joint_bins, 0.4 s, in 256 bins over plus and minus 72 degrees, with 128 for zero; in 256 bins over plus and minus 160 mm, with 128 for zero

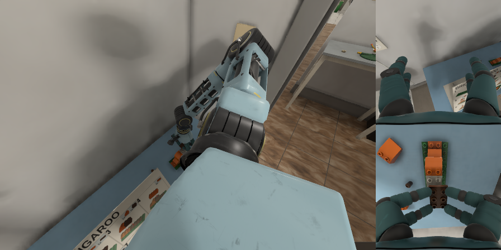R joints 8 103 -59 124 68 -41 57, 252 -419 89, 0 0 -100, 93 -37 0, 20, tips 19 -18 109, 19 18 109, -19 18 109, -19 -18 109. L joints 12 37 25 141 -104 97 -93, 423 237 438, 63 -52 -58, -63 -78 1, 112, tips 19 66 131, 19 -66 131, -19 -66 131, -19 66 131. Torso joints 757. Base. Head -67 50. Camera 82 -71 713, 25 -59 -76, -92 -39 0

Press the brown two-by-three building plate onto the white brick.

127 124 127 127 123 127 132 12 128 128 128 128 128 128 128 128 128 128 128 128 128 128 128 128 128 128 128 255 128 128 128 128 128 128 128 128 128 128 128 128 128 128 128 128 128 128
